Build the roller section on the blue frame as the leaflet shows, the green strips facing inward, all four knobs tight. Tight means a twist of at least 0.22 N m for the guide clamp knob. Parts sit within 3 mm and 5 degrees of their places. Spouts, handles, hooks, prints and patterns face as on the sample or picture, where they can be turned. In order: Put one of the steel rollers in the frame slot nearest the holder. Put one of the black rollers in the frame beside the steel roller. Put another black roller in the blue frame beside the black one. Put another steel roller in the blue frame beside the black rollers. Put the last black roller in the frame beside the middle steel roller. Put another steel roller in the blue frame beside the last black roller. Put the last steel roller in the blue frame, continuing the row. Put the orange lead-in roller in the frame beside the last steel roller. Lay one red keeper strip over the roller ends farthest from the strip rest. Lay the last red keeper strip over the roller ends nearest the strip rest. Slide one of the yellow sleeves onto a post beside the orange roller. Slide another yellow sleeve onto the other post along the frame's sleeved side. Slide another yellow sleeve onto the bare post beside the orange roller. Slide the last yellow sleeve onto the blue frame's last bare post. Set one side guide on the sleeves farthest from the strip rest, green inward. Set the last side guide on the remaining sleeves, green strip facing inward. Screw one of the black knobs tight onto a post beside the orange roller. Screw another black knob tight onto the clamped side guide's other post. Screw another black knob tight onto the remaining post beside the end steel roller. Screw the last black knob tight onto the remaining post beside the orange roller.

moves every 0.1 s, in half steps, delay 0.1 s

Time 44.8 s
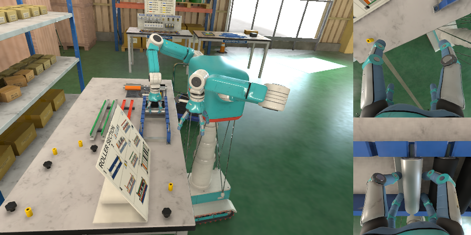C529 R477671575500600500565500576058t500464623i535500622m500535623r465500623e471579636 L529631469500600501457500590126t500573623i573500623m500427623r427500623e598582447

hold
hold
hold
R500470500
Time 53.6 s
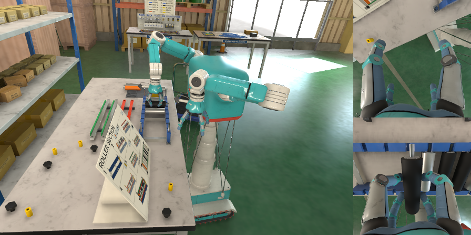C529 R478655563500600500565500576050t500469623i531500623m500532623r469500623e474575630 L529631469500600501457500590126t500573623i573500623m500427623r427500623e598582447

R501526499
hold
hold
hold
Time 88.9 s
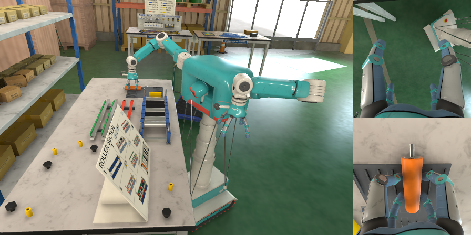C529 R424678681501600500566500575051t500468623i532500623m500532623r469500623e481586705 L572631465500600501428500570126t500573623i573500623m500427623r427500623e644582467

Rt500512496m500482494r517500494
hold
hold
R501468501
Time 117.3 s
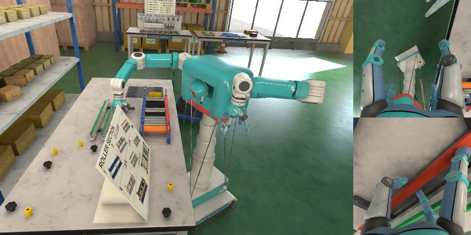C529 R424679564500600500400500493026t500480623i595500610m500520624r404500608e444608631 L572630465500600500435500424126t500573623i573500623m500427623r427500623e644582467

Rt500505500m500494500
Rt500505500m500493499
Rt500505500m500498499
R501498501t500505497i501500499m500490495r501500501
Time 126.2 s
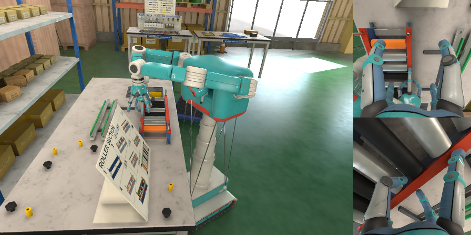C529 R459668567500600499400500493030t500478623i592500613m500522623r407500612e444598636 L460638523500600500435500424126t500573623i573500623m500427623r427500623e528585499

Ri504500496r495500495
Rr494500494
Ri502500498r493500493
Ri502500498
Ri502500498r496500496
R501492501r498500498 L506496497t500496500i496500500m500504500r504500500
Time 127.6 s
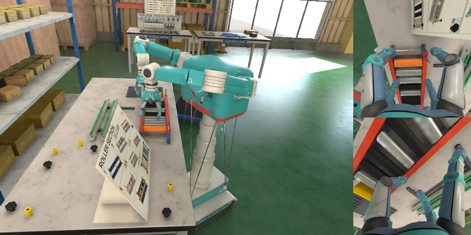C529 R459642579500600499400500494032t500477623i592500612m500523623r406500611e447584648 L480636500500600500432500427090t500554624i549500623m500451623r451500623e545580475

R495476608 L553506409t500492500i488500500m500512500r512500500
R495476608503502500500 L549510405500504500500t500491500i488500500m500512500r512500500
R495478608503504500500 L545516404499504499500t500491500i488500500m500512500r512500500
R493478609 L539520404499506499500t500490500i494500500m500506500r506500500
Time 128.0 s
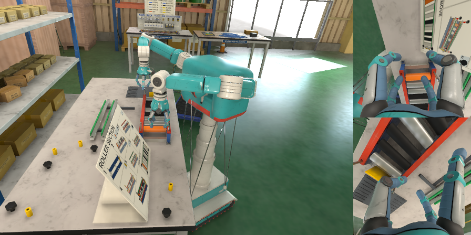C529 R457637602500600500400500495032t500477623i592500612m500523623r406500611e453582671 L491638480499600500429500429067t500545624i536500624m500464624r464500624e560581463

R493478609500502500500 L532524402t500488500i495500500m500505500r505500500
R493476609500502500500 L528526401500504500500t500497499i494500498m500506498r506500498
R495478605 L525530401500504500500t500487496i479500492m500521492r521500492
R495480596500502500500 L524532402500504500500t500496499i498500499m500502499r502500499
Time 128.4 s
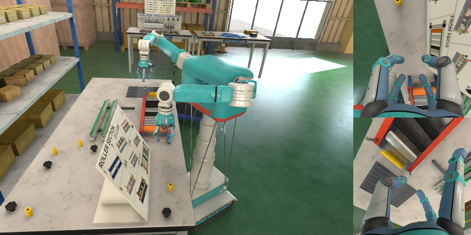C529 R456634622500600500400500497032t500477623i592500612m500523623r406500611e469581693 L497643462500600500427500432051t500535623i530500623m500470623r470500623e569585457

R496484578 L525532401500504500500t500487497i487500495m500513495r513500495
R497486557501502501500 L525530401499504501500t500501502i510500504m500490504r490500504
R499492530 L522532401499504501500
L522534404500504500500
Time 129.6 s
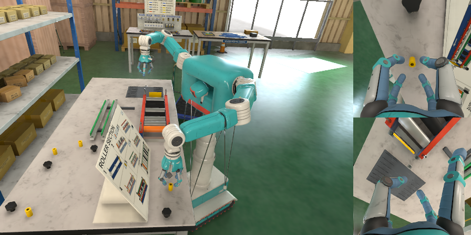C529 R455630640500600500400500498032t500477623i592500612m500523623r406500611e485581706 L507667421501600500422501437045t500530623i529500623m500471623r471500623e570602454

L503512508
L503528514e507502499
L504536513
L503534508
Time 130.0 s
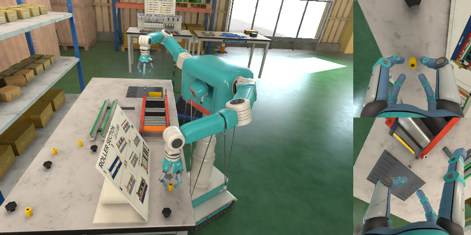C529 R455630640500600500400500498032t500477623i592500612m500523623r406500611e485581706 L507672423500600500422500437045t500530623i529500623m500471623r471500623e570603453

L501532507
L500526503
L500514500
hold
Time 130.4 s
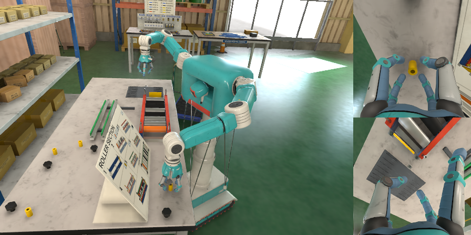C529 R455630640500600500400500498032t500477623i592500612m500523623r406500611e485581706 L507678424501600500423500437045t500530623i529500623m500471623r471500623e570606454

L501498501
Lt500495500i495500500m500505500r505500500
Li494500500m500506500r506500500
Lt500494500
Lt500494500i494500500m500506500r506500500
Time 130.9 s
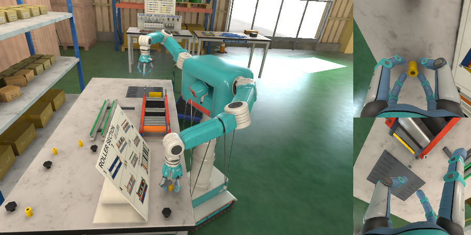C529 R455630640500600500400500498032t500477623i592500612m500523623r406500611e485581706 L507679424500600500422500437037t500526623i525500623m500475623r475500623e570606454

Lt500494500i494500500m500506500r506500500
Lt500494500i494500500m500506500r506500500
Lt500494500i494500500m500506500r506500500
Lt500494500i494500500m500506500r506500500
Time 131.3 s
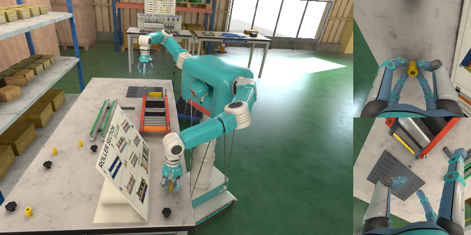C529 R455630640500600500400500498032t500477623i592500612m500523623r406500611e485581706 L507679424500600500422500437024t500519623i519500624m500481624r481500624e570606454

Lt500494500i494500500m500506500r506500500
Lt500494500i494500500m500506500r506500500
Li494500499r506500499
Lt500497499i496500498m500505498r505500498
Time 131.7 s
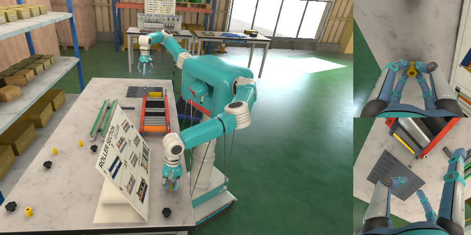C529 R455630640500600500400500498032t500477623i592500612m500523623r406500611e485581706 L507679424500600500422500437014t500513624i514500624m500485625r486500624e570606454

Lt500493496i490500494m500512494r511500494
Lt500489493i484500491m500517490r516500490
Lt500487492i482500490m500519489r518500489
Lt500488493i483500490r517500490
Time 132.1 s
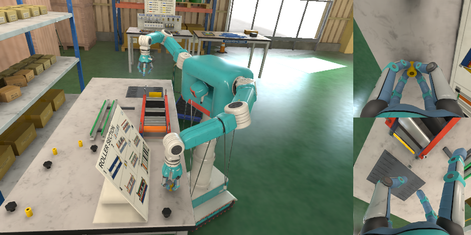C529 R455630640500600500400500498032t500477623i592500612m500523623r406500611e485581706 L507679424500600500423500437012t500512623i513500623m500486624r487500623e570606454

hold
hold
L501468501
L500436503
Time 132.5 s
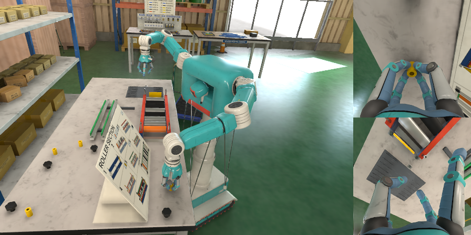C529 R455630640500600500400500498032t500477623i592500612m500523623r406500611e485581706 L507678424501600500422501437012t500512623i513500623m500487624r487500623e570606454

L500408511
L500402525
L499416555
L498440585500498500500
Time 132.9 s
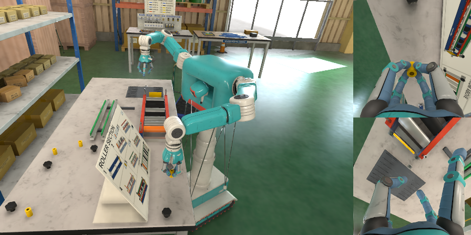C529 R455630640500600500400500498032t500477623i592500612m500523623r406500611e485581706 L507660428500600500423500437012t500512623i513500623m500487624r487500623e573598453

L495458602
L495468608
L495474610
L495476610500498500500
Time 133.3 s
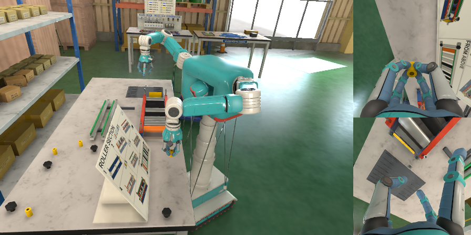C529 R455630640500600500400500498032t500477623i592500612m500523623r406500611e485581706 L506653446500600500423500436012t500512623i513500623m500487624r487500623e577590453

L493476609
L493476609e477476514
L495474610503498500500e472474517
L495474610
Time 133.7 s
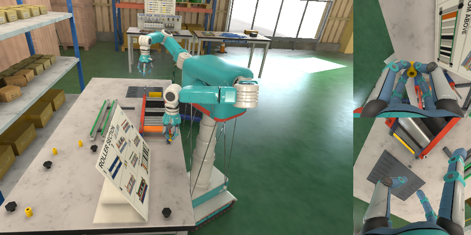C529 R455630640500600500400500498032t500477623i592500612m500523623r406500611e485581706 L504647473500600499424500435012t500512623i513500623m500487624r487500623e574585455

L496474609
L496476609
L495476608500498500500
L495476602
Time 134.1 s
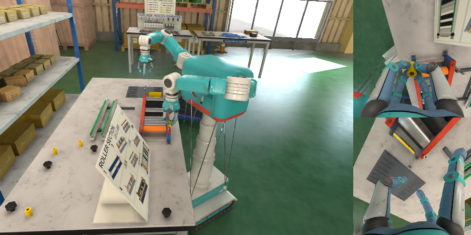C529 R455630640500600500400500498032t500477623i592500612m500523623r406500611e485581706 L503643496500600500424500435012t500512623i513500623m500487624r487500623e566580460

L496480589
L498488571
L499504541
L500518517
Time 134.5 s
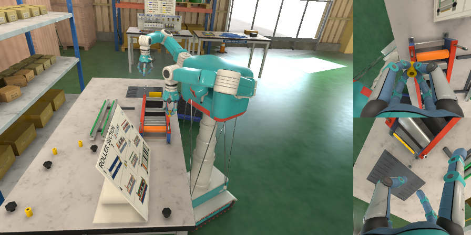C529 R455630640500600500400500498032t500477623i592500612m500523623r406500611e485581706 L502640513500600500425500434012t500512623i513500623m500487624r487500623e557577467

L501516504
hold
hold
hold
L500508486
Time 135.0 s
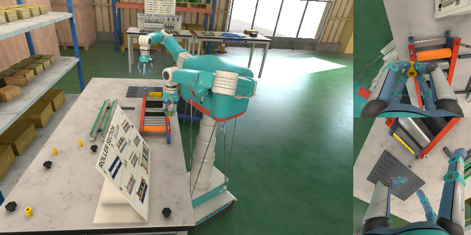C529 R455630640500600500400500498032t500477623i592500612m500523623r406500611e485581706 L502642515500600500425500434012t500512623i513500623m500487624r487500623e555578468

L501518473
L501522476
L503520489e503504497
L501514499e499502501
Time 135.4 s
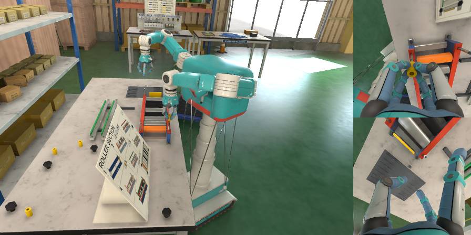C529 R455630640500600500400500498032t500477623i592500612m500523623r406500611e485581706 L502646511500600500425500434012t500512623i513500623m500487624r487500623e556580466

L500506506
L500504506
L501504504
L503506503
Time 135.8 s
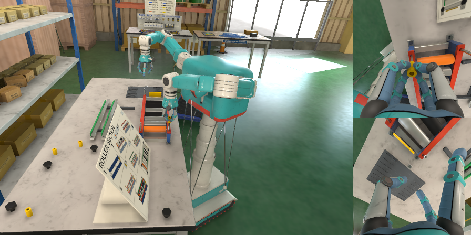C529 R455630640500600500400500498032t500477623i592500612m500523623r406500611e485581706 L501649511500600500425500434012t500512623i513500623m500487624r487500623e556581466

L501504501
L500504500
L501504499
L501504499i484500491m500519488r516500491
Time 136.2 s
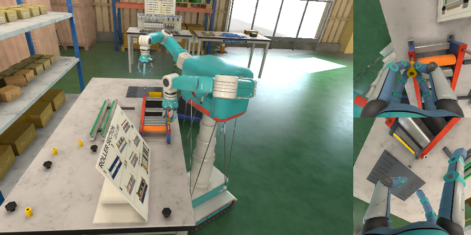C529 R455630640500600500400500498032t500477623i592500612m500523623r406500611e485581706 L502650511500600500425500434012t500512623i513500623m500487624r487500623e556582466

hold
hold
hold
L501520501
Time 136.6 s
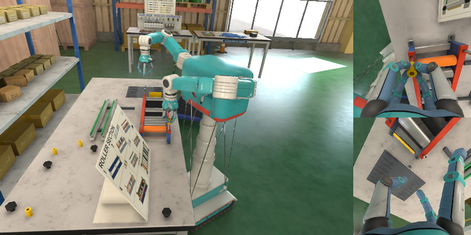C529 R455630640500600500400500498032t500477623i592500612m500523623r406500611e485581706 L502651511500600500425500434012t500512623i513500623m500487623r487500623e555582466

L501544501
L500552500
L500544500
L501526501
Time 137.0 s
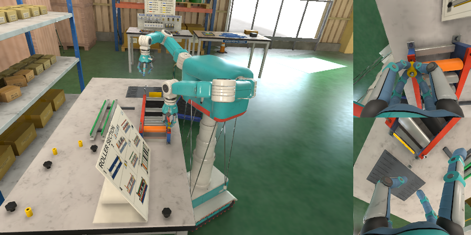C529 R455630640500600500400500498032t500477623i592500612m500523623r406500611e485581706 L501658511500600500425500434012t500512623i513500623m500487623r487500623e554586465

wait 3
Lt500494497i492500496m500510495r508500496
Lt500499500i499500500m500501500r501500500
Lt500501500i501500500m500499500r499500500
Lt500503500i503500500m500497500r497500500
Lt500504499i504500499m500497499r496500499
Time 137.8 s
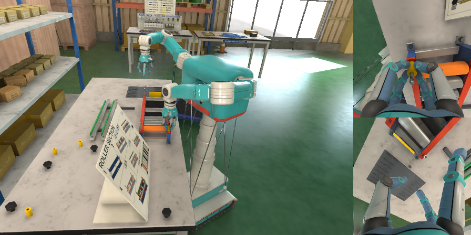C529 R455630640500600500400500498032t500477623i592500612m500523623r406500611e485581706 L502662511500600500425500434015t500514624i514500624m500485624r485500624e553588465

Lt500508499i508500499m500492499r492500499
Lt500510500i509500500m500491500r491500500
Lt500507500m500493500
hold
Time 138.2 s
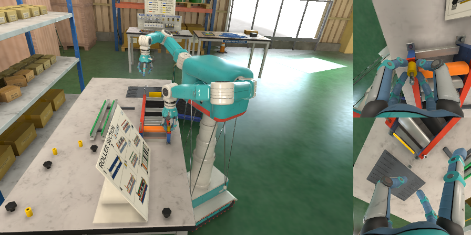C529 R455630640500600500400500498032t500477623i592500612m500523623r406500611e485581706 L502662511500600500425500434031t500523623i522500623m500478623r478500623e553588465

Lt500501500
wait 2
L501472499
L501442499
L507418496
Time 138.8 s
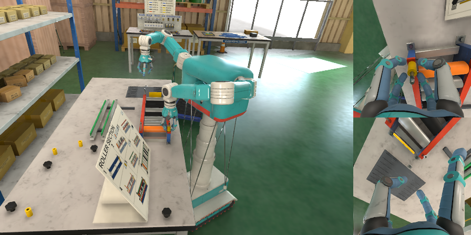C529 R455630640500600500400500498032t500477623i592500612m500523623r406500611e485581706 L502660511500600500425500434035t500524623i524500623m500476623r475500623e554587465

L517408489
L539420472501504499500
L561444453501508499500
L576470440500508500500e590482463
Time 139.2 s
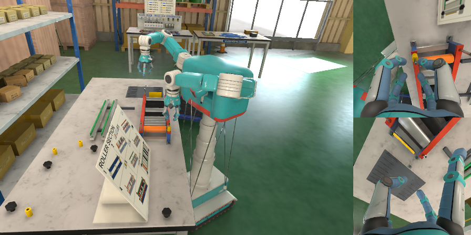C529 R455630640500600500400500498032t500477623i592500612m500523623r406500611e485581706 L505643508500600500424500435035t500524623i524500623m500476623r475500623e561579463

L582486437500508500500
L585494437500508500500
L583494436499508499500
L583494436499510499500
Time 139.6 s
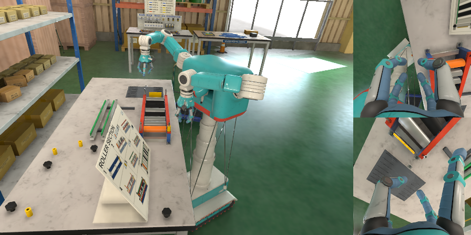C529 R455630640500600500400500498032t500477623i592500612m500523623r406500611e485581706 L522639495500600501420500440035t500524623i524500623m500476623r475500623e582577455

L582494437500510500500
L580494439500508500500
L573494443499506499500
L558494456499506499500
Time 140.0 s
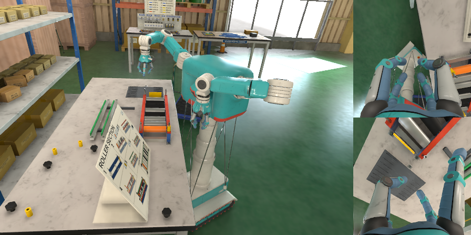C529 R455630640500600500400500498032t500477623i592500612m500523623r406500611e485581706 L540638482500600501416500445035t500524623i524500623m500476623r475500623e606579453

L542494469
L523496483500502500500
hold
hold
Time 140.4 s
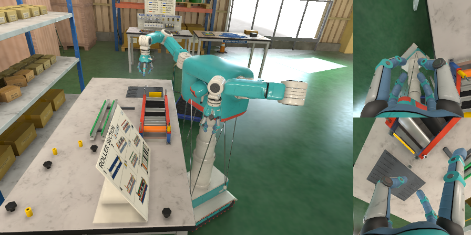C529 R455630640500600500400500498032t500477623i592500612m500523623r406500611e485581706 L549638474500600500415500448035t500524623i524500623m500476623r475500623e619580455

hold
hold
R501496501
R500486500e499490499 L501488501e500498497
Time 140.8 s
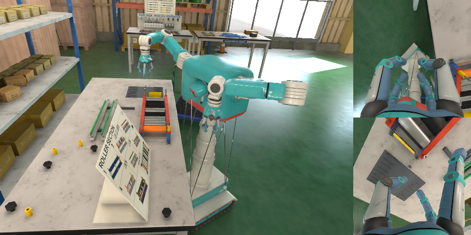C529 R455630640500600500400500498032t500477623i592500612m500523623r406500611e485581706 L549638474500600500415500448035t500524623i524500623m500476623r475500623e619580455

R500470500e501470499 L501470501e500494494
R501456501e504452499 L500456500e499488493
R501448501e506446497 L500448500e497484492
R500448500e504448499 L501448501e497482494
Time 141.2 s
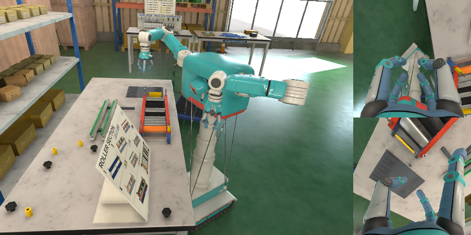C529 R455623640500600500400500498032t500477623i592500612m500523623r406500611e485575705 L549631474500600500415500448035t500524623i524500623m500476623r475500623e618579454

R500456500e503452497 L501456501e497480494
R500458500e503454500 L500458500e497482494
R501464501e504452499 L500462500e496486493
R501476501e504454499 L501476501e496492493
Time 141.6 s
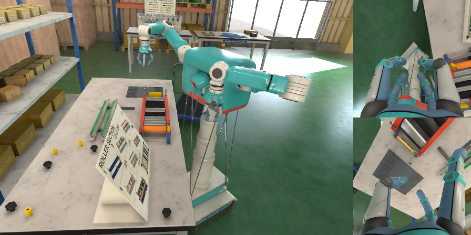C529 R455615640500600500400500498032t500477623i592500612m500523623r406500611e486565705 L549622474500600500415500448035t500524623i524500623m500476623r475500623e618574453

Re503474497 Le497504494
hold
L500498500
R500494500
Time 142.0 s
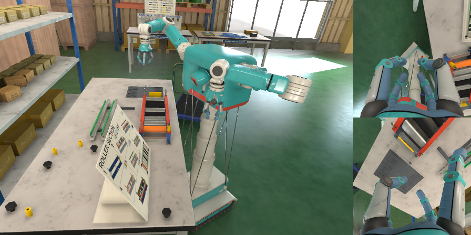C529 R455613640500600500400500498032t500477623i592500612m500523623r406500611e487559705 L549620474500600500415500448035t500524623i524500623m500476623r475500623e617574452

hold
B500500496
B500500483
B500500464
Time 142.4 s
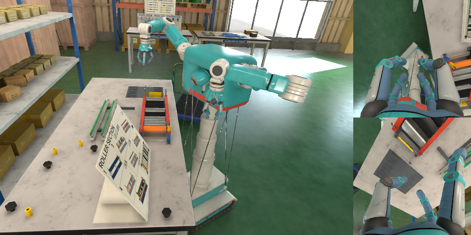C529 R455612640500600500400500499032t500477623i592500612m500523623r406500611e487559705 L549620474500600500414500448035t500524623i524500623m500476623r475500623e617574452

R503498503 L500498503 B500499449
R501498504 B500498442
L497498500 B500497443
B500496453
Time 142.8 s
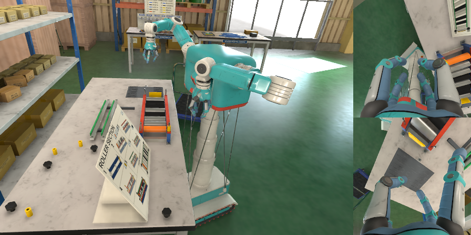C529 R464612656500600500401500513032t500477623i592500612m500523623r406500611e502559714 L533620478500600500408500461035t500524623i524500623m500476623r475500623e599574446

R501498499 B500495471
B504494489
R499498499 L503498500 B515493498
R496498499 L500498500 B530494506
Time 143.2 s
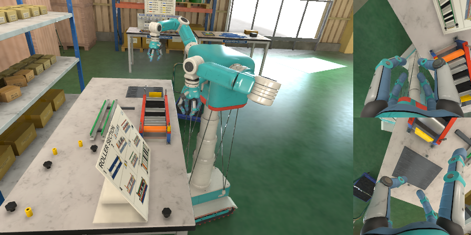C529 R469612663499600500402499521032t500477623i592500612m500523623r406500611e515558719 L522620480500600500405500469035t500524623i524500623m500476623r475500623e584574443

B541495518
B542496522
B535497522
B523497522
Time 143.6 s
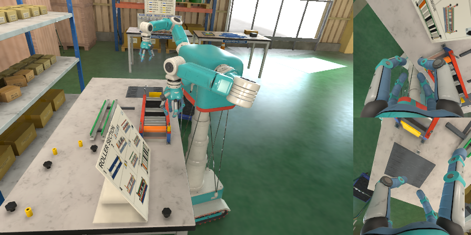C529 R453612659500600501403500523032t500477623i592500612m500523623r406500611e503559715 L503620475501600500404501471035t500524623i524500623m500476623r475500623e565574438

hold
hold
hold
hold
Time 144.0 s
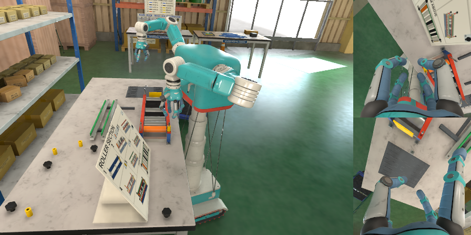C529 R448612655500600500402500520032t500477623i592500612m500523623r406500611e493559712 L504620473500600500405500467035t500524623i524500623m500476623r475500623e565574437

hold
hold
hold
hold
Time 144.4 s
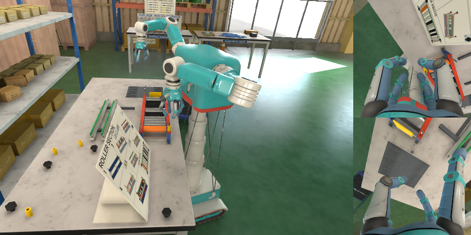C529 R447612655500600500402500520032t500477623i592500612m500523623r406500611e492559712 L504620473500600500405500467035t500524623i524500623m500476623r475500623e565574437

hold
hold
B500500498
B500500493
